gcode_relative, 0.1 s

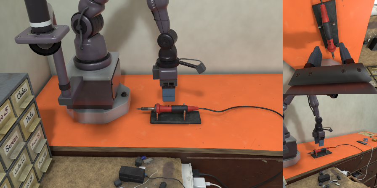R 257 -80 903, 3 0 -100, 0 -100 0, 52. Camera 241 -849 1363, -8 85 -52, 100 7 -4

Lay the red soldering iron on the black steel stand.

G91 G1 X-0.6 Y0.2 Z12.1
